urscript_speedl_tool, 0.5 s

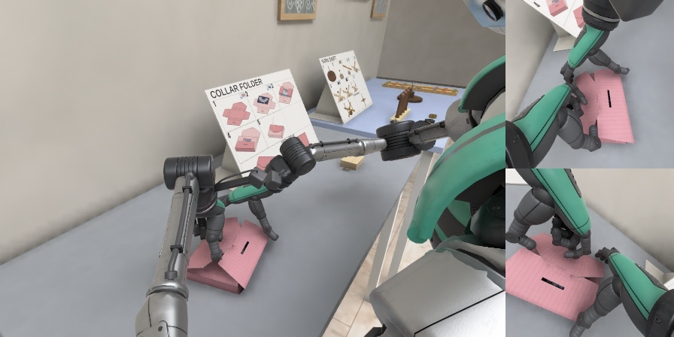R -24 450 558, -8 98 -18, -94 -1 35, 96, tips 15 -32 110, 21 126 110, 4 128 110, -13 127 108, -30 122 87. L -63 423 470, 10 98 -19, 6 -20 -98, 29, tips 16 -16 107, 16 -78 108, 6 -43 74, -10 -40 66, -21 -39 59. Base. Camera 1289, 0 46 89, 100 -1 0

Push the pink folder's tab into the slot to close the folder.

speedl(in_tool([-0.002, 0.000, 0.007, 0.00, 0.02, -0.02]), a=5) # right
rq_move(1) # right
set_thumb([0.000, 0.016, 0.013]) # right
set_index([0.000, -0.014, 0.009]) # right
set_middle([0.000, -0.008, 0.003]) # right
set_ring([0.000, -0.014, 0.010]) # right
set_little([0.001, -0.008, 0.007]) # right
speedl(in_tool([0.000, 0.000, 0.000, 0.00, 0.00, 0.00]), a=5) # left
rq_move(174) # left
set_thumb([0.000, 0.000, 0.000]) # left
set_index([0.001, -0.002, -0.001]) # left
set_middle([0.000, 0.000, 0.000]) # left
set_ring([0.000, 0.000, 0.000]) # left
set_little([0.000, 0.000, 0.000]) # left
set_base([0.000, 0.000, 0.000])
